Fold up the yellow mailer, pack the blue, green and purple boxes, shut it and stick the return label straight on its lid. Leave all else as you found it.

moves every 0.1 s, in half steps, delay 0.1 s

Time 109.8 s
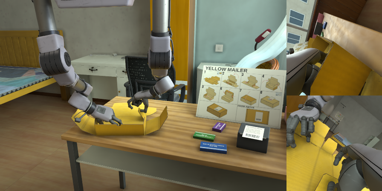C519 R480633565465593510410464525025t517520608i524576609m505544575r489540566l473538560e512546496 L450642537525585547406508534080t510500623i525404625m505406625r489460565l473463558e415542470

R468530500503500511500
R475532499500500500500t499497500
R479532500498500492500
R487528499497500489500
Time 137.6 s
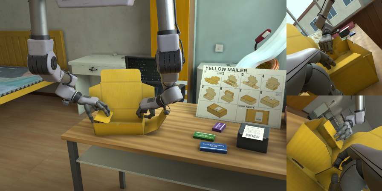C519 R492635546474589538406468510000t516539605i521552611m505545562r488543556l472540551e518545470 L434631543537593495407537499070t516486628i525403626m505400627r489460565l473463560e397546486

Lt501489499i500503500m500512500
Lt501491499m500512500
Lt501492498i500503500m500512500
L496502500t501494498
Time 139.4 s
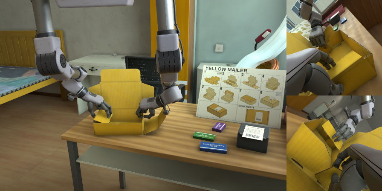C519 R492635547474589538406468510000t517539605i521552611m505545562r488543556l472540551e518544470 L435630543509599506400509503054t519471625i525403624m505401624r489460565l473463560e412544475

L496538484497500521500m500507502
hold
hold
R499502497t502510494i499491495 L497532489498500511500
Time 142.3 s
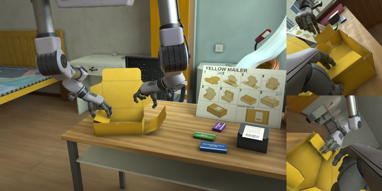C519 R493612541474589538406468510064t519488621i524583618m505550595r489533567l474533560e521539452 L435630543510599506401510503053t519470625i525402624m505401624r489460565l473463560e410544476

Rt499490497i501507501m500507507
Rt499493498i500504501m500507507
Rt499496499i500504501m500508506
R502500497499502502500t499497499i500503501m500509506
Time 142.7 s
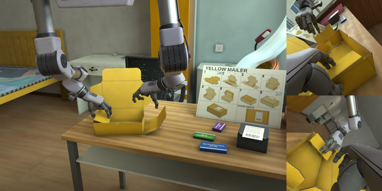C519 R493612541474589538406468510084t518477618i525591619m505560603r489533567l474533560e521539452 L435630543510599506401510503053t519470625i525402624m505401624r489460565l473463560e410544476

R502502492490520510500t500497499i500503501m500509506
R502504485477540519500t500497499i500503501m500509505
R500506479473552523500t500497499i500503501m500510505
R500506479473554523500t500497499i500504501m500510504
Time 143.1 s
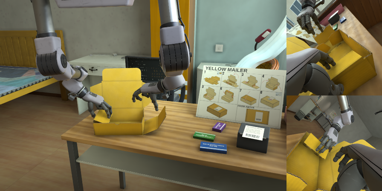C519 R493612538472590533415461536096t517473616i525595620m505572611r489533567l474533560e521536447 L435630543510599506401510503053t519470625i525402624m505401624r489460565l473463560e410544476

R500506479472554525500t500497498i500504501m500511504
R499508481473552523500i501504501m500511503
R496512484473552523500i501504500m500512502
R495516485473552523500i501505500m500512502
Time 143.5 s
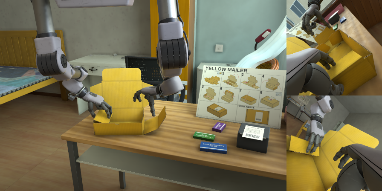C519 R492614534467591525444460572096t517470614i526601621m505586615r489533567l474533560e517533441 L435630543510599506401510503053t519470625i525402624m505401624r489460565l473463560e410544476

R495518488473552523500i500505500m500512501
R493522489473552523500i500504500m500510501
R490524490473554523500i500504499m500507501
R490526490473552523500i500505499m500505501
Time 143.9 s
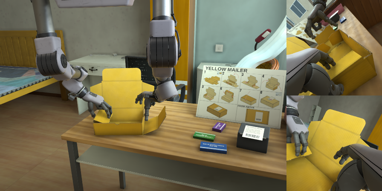C519 R490619532460589521483470594096t517469614i526607621m505600617r489533567l474533560e508531438 L435630543510599506401510503053t519470625i525402624m505401624r489460565l473463560e410544476

R492522491477544519500m500504501
R494516494483534513500i500503499m500504501
R498508496489520507500i500503499m500504501
Ri500503499m500504501
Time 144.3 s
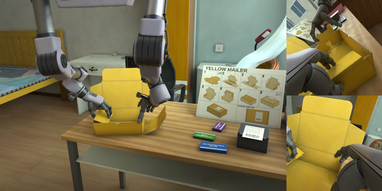C519 R488622531455587520510482598096t517469614i527612620m505605619r489533567l474533560e500530438 L435630543510599506401510503053t519470625i525402624m505401624r489460565l473463560e410544476

Rm500504501
Ri500502500m500504501
R501502498i500502500m500504501
R502508501i500503499m500504501
R502514504i500504498m500504501
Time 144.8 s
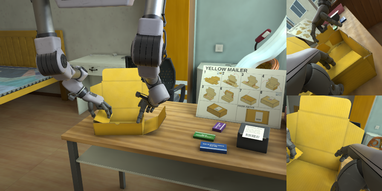C519 R488622530455587520510483598096t517470614i527616619m505611620r489533567l474533560e500530439 L435630543510599506401510503053t519470625i525402624m505401624r489460565l473463560e410544476

R504514505i500504498m500504501
R502514501m500504500
R503508499i500502499m500504500
R503504499i500502499m500505500
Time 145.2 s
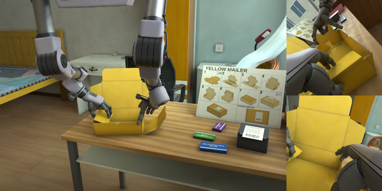C519 R488625531455587520510483598096t517470614i527620617m505616621r489533567l474533560e501532440 L435630543510599506401510503053t519470625i525402624m505401624r489460565l473463560e410544476

Rm500504500
Rm500504500
Ri500501499m500504500
R503504499m500504499
R504508500i500501500m500505499 L499518497
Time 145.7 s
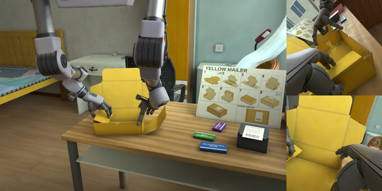C519 R488625531455587520510483598096t517470614i528622616m505624621r489533567l474533560e501532441 L435630543510599506401510503053t519470625i525402624m505401624r489460565l473463560e410544476

R504512500i500499501m500505499 L499512497499500506500
R504512498t500502502i500500501m500504499 L499506497500500504500
R501510494t499505503m500502499 L499502497500500504500
R500510488t499506504m500502500 L499498497
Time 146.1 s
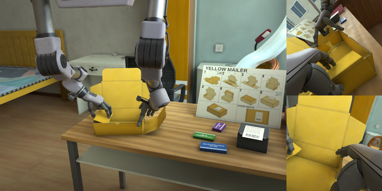C519 R489627531455587520510483598096t519470615i528622616m505631619r489533567l474533560e502533441 L435630543511599506401511503053t519470625i525403625m505401625r489460565l473463560e410544476

R498512487t498502501m500499501 Li500504501
R497512485t498500500m500496503 L499500497m500506501
R498512487m500489506 Lm500505501
R499510490m500487507
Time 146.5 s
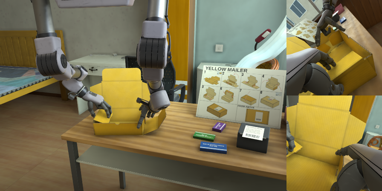C519 R489629529455587521510482598096t518473617i528621617m505635616r489533567l474533560e504532440 L435629543510599506401510503052t519470625i525403625m505402626r489460565l473463560e410544475

Rt499497498m500487507
Rt499496497m500486506
R499508495m500487506
Rt500499500m500488505
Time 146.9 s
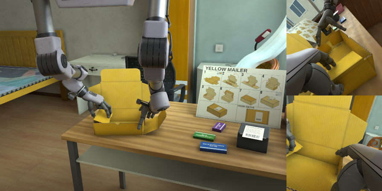C519 R489629529456587522510481598096t517469614i528621617m505629620r489533567l474533560e504532440 L435629543510599506400509503052t519470625i525403625m505402626r489460565l473463560e410544475

Rm500491504
Rm500494503
Rm500498502
Rt501511505m500501501
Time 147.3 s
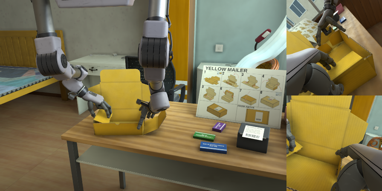C519 R489629528456587522510480598096t518476618i528621617m505627620r489533567l474533560e504532440 L435629543510599506401509503052t519470625i525403625m505402626r489460565l473463560e410544475

R498508496t502518506m500502500
Rt502517506
Rt501508503m500497501
Rm500496501
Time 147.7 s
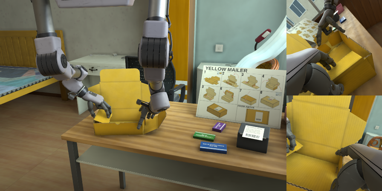C519 R489629528455587521510482598096t518485621i528621617m505635617r489533567l474533560e504532440 L435629543509599506400509503052t519470625i525404625m505403626r489460565l473463560e410544475

Rm500495502
Rm500492504
Rm500489506
Rm500487507
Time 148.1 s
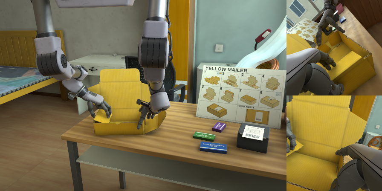C519 R489629528455587520510482598096t518485622i528621617m505633617r489533567l474533560e504532440 L435629543509599506400509503052t520470625i525404625m505403626r489460565l473463560e410544475

hold
hold
L498502499499500490500
L496500500499500478500
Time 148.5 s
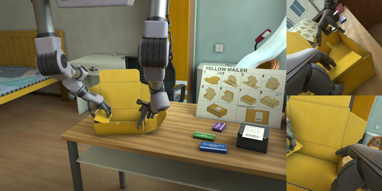C519 R489629528455587521510482598096t518484622i528621617m505629620r489533567l474533560e504532440 L435629543510599506401510503052t519470625i525404625m505403626r489460565l473463560e409544475

Rm500501499 L495500501500500472500
Rt501505502m500503498 L496500502501500475500
Rt500505502m500504497 L499500502500500484500m500502501
Rt500505502 L500500500500500493500i500503501m500503501
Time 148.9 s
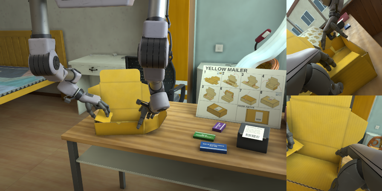C519 R489629528455587521510482598096t519489624i528621617m505633617r489533567l474533560e504532440 L434629543527596505404527503046t520466624i525406625m505406626r489460565l473463560e400545478

Rt500505501m500496503 Lt500496499
Rt500505501m500491506 L500500500
Rt500506501m500490506
Rt501506501m500488507
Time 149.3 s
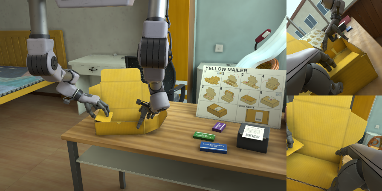C519 R489629528455587521510482598096t518494625i528621617m505633617r489533567l474533560e504532440 L434629543529596505404529503044t520466624i525407626m505407627r489460565l473463560e400545478

Rt501506501m500487506
hold
hold
hold
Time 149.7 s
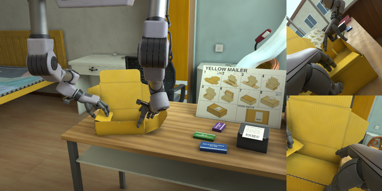C519 R489629528455587521510481598096t519499625i528621617m505627621r489533567l474533560e504532440 L434629543529596505404529503044t520466624i525407626m505407627r489460565l473463560e400545478

L500498500
L502502501498498508500
L503510499496496523500
L505516496498496531500
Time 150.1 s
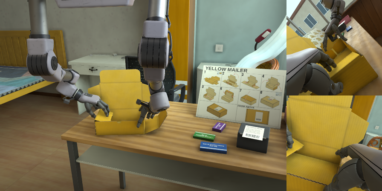C519 R489629528455587521510481598096t519499625i528621617m505627621r489533567l474533560e504532440 L434629543525597504403525502043t519465624i525407626m505407627r489460565l473463560e403545478

L506518494502496529500
L505516496502498524500
L504514498501500522500
L505512499501500519500
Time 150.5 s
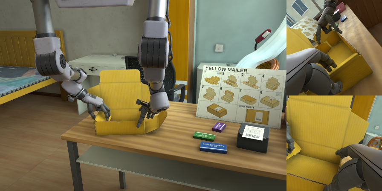C519 R489629528456587522510481598096t519499625i528621617m505627621r489533567l474533560e504532440 L434632542506600505400506500041t519464623i525408626m505408627r489460565l473463560e412544475

L504512498500500516500
Li500501500m500502500
L502510497t500499500i500502501m500503501
L502510497499500502500
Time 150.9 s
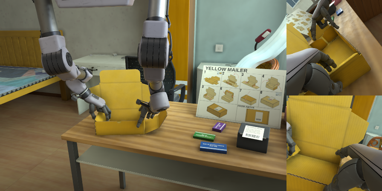C519 R489629528456587522510481598096t519499625i528621617m505627621r489533567l474533560e504532440 L434633542498600506400498500041t519464623i525408626m505409627r489460562l473463560e416543475

hold
Li500502500
L500508496t502486498i500504500m500510499
Lt502483497i499514500m500514498
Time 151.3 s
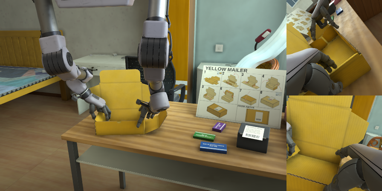C519 R489629528455587522510481598096t519499625i528621617m505627621r489533567l474533560e504532440 L435633542498600506400498500039t519465624i524410627m505411628r489460562l473463560e416543475

Lt502485497i499514500m500511499
L502508497497500501500i499514499m500504500
Li499514498m500498500
Li499514498m500505499
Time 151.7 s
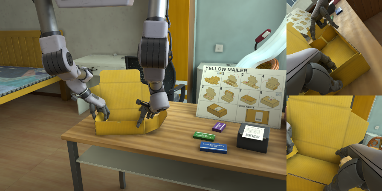C519 R489629528455587522510481598096t519499625i528621617m505627621r489533567l474533560e504532440 L434633542496600506400496500024t520462625i523424627m505421627r489460563l473463560e416543475

Li499513498
Li499513498
Lt502486495
hold
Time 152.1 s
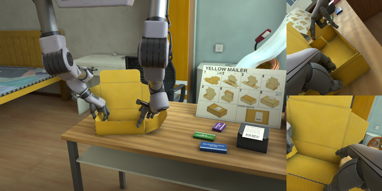C519 R489629528455587522510481598096t519499625i528621617m505627621r489533567l474533560e504532440 L434633542497600506400497500021t520462625i523427627m505426626r489460563l473463560e416543475

hold
Lt502488496i500504499m500504499
Lt503483493i499509499m500506501
Lt503480492m500513496
Lt504476490
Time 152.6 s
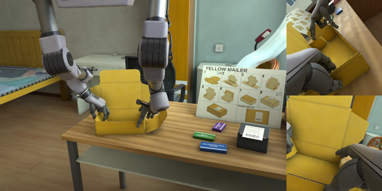C519 R489629528455587522510481598096t519499625i528621617m505627621r489533567l474533560e504532440 L434633542497600506400497500019t520462625i523428627m505428627r489460563l473463560e416543475

Lt504474489
Lm500509497
Li499509499
hold
hold
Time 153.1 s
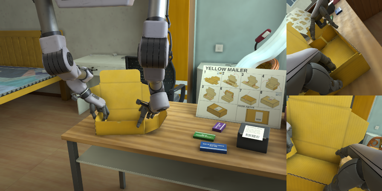C519 R489629528455587522510481598096t519499625i528621617m505627621r489533567l474533560e504532440 L434633542496600506400496501018t520462625i523428627m505429626r489460563l473463560e416543475

hold
Lt503481491i499512498m500507501
Lt503479491
Li499511498
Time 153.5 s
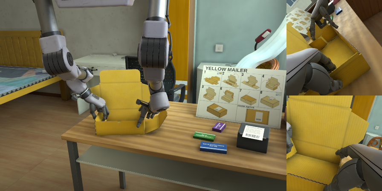C519 R489629528455587522510481598096t519499625i528621617m505627621r489533567l474533560e504532440 L434633542497600506400497501018t520462625i523430628m505430628r489460563l473463560e416543475

hold
hold
Li499509499
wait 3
R500504496499500502500
R500504496502500501500 L499510497
